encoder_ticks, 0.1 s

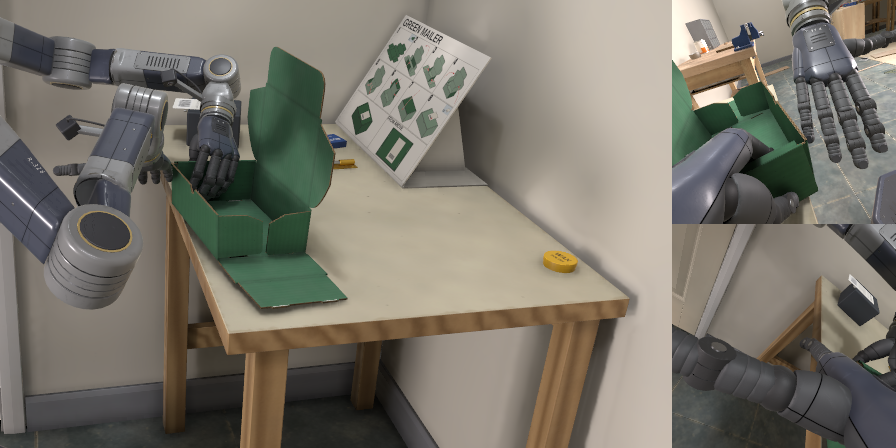R joints 42 63 -84 114 74 -69 -12, 370 -19 832, 0 0 -100, 21 98 0, 96, tips 122 1 31, 27 143 97, 4 153 102, -18 145 98, -40 123 85. L joints 32 70 -77 60 118 -86 -57, 483 74 831, -38 -19 -90, -4 98 -19, 3, tips 16 -41 123, 20 -59 126, 4 -58 124, -12 -57 122, -27 -59 109. Torso joints 469. Base. Camera 174 -1289 1389, 37 84 -40, 93 -36 9
2531,2768,1091,3345,2893,1262,1917,96,122,1,31,27,143,97,4,153,102,-18,145,98,-40,123,85,2408,2841,1170,2736,3396,1073,1396,3,16,-41,123,20,-59,126,4,-58,124,-12,-57,122,-27,-59,109,469,0,0,2048

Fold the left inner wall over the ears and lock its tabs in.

2530,2767,1091,3342,2894,1262,1915,96,122,0,31,27,144,96,5,154,102,-18,144,98,-40,123,85,2393,2842,1164,2713,3394,1060,1398,0,18,-69,109,20,-39,117,4,-52,121,-12,-53,120,-27,-58,109,468,0,0,2048
